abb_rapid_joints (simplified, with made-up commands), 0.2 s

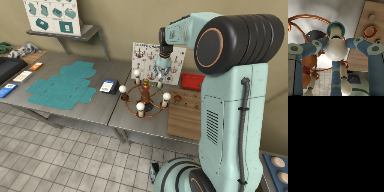R joints -6 29 82 -1 63 135, 552 55 1062, -1 0 -100, -62 -78 1, 39, tips 0 -27 146, 24 14 146, -23 14 146. Torso joints 304. Base. Head -4 54. Camera 43 205 1547, 59 -4 -81, -7 -100 0
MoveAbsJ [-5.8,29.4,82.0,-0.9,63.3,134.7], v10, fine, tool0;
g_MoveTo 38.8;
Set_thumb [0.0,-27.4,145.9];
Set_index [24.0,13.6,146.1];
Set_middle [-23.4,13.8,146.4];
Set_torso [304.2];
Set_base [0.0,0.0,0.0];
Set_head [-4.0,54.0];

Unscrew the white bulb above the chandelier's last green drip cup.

MoveAbsJ [-5.9,29.3,82.1,-1.1,63.2,107.3], v10, fine, tool0;
g_MoveTo 24.3;
Set_thumb [0.0,-12.5,140.2];
Set_index [4.8,2.6,136.6];
Set_middle [-4.5,2.9,136.8];
Set_base [-0.1,0.0,0.0];
